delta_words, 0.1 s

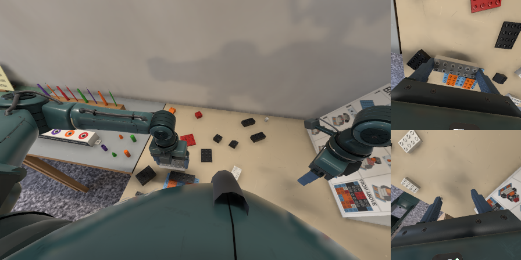R 339 411 181, 0 100 1, 77 -1 64, 70. L -85 489 252, 0 100 0, 99 0 -14, 95. Base. Head 10 50. Camera 561, 0 76 64, 100 0 0

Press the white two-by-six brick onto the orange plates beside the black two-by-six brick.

R right 0 L right 20 up 6 near 49 cw 3 close 10 B500500500
